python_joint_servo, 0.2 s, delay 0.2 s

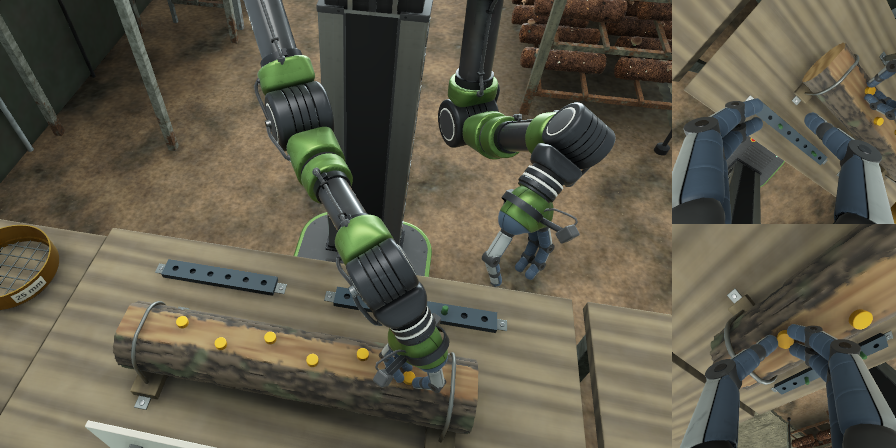R joints -33 45 51 20 -62 147, 650 191 151, 0 0 -100, -48 -88 0, 11, tips 0 -15 146, 12 12 147, -12 13 147. L joints 29 -1 132 47 -97 116, 478 328 234, 34 4 -94, 61 -77 19, 46, tips 0 32 145, 12 -31 147, -12 -31 147. Torso joints 670. Base. Camera 993 159 945, -61 -15 -78, -21 98 -2
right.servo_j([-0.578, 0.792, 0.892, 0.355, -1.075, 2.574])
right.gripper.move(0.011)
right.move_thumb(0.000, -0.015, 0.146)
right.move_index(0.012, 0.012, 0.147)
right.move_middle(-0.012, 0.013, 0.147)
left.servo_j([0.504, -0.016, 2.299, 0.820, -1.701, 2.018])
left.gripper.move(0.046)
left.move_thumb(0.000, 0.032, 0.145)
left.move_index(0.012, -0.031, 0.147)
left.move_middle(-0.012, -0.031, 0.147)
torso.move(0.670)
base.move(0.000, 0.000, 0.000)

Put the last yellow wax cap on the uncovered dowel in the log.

right.servo_j([-0.579, 0.791, 0.892, 0.354, -1.075, 2.574])
right.gripper.move(0.013)
right.move_thumb(0.000, -0.017, 0.146)
right.move_index(0.012, 0.014, 0.147)
right.move_middle(-0.012, 0.014, 0.147)
